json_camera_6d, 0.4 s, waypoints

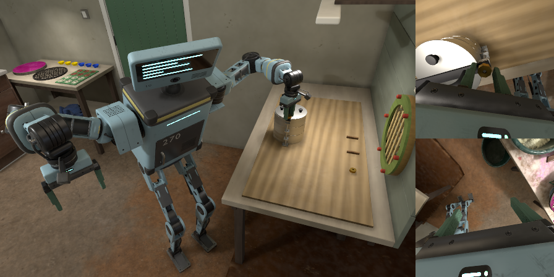R -352 155 762, 7 81 58, -79 40 -47, 110. L 422 -119 1428, 7 81 58, -78 41 -47, 37. Base. Camera 973, -7 -81 -58
{"right": {"position": [-0.352, 0.155, 0.762], "rotation": [0.611, 0.426, -0.667, -0.788, 0.403, -0.465], "gripper": 0.110}, "left": {"position": [0.422, -0.119, 1.428], "rotation": [0.621, 0.418, -0.663, -0.780, 0.409, -0.473], "gripper": 0.037}, "base": [0.000, 0.000, 0.000]}

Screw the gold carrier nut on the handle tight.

{"right": {"position": [-0.352, 0.155, 0.762], "rotation": [0.611, 0.426, -0.667, -0.788, 0.403, -0.465], "gripper": 0.110}, "left": {"position": [0.422, -0.120, 1.427], "rotation": [0.832, 0.273, -0.483, -0.550, 0.522, -0.652], "gripper": 0.037}, "base": [0.000, 0.000, 0.000]}
